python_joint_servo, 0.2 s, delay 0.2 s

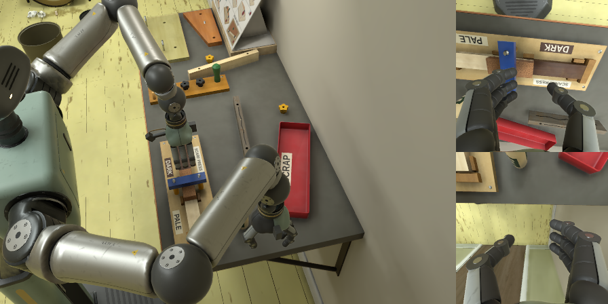R joints 115 42 -112 94 -83 19 140, 561 -271 161, 0 2 -100, 100 -1 0, 60, tips 0 -39 145, 23 38 147, 0 38 147, -23 38 147. L joints 116 30 -110 124 -70 15 87, 428 105 126, 0 -3 -100, 9 100 -3, 50, tips 0 35 145, 23 -33 146, 0 -33 147, -23 -33 146. Torso joints 726. Base. Camera 340 -758 1132, 17 63 -76, 95 -31 -5
right.servo_j([2.004, 0.730, -1.948, 1.636, -1.455, 0.323, 2.445])
right.gripper.move(0.060)
right.move_thumb(0.000, -0.039, 0.145)
right.move_index(0.023, 0.038, 0.147)
right.move_middle(0.000, 0.038, 0.147)
right.move_ring(-0.023, 0.038, 0.147)
left.servo_j([2.027, 0.529, -1.924, 2.156, -1.229, 0.258, 1.517])
left.gripper.move(0.050)
left.move_thumb(0.000, 0.035, 0.145)
left.move_index(0.023, -0.033, 0.146)
left.move_middle(0.000, -0.033, 0.147)
left.move_ring(-0.023, -0.033, 0.146)
torso.move(0.726)
base.move(0.000, 0.000, 0.000)

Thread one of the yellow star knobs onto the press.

right.servo_j([2.001, 0.725, -1.950, 1.634, -1.458, 0.321, 2.447])
right.move_thumb(0.000, -0.040, 0.145)
left.servo_j([2.093, 0.816, -2.049, 2.156, -1.291, 0.250, 1.251])
torso.move(0.727)
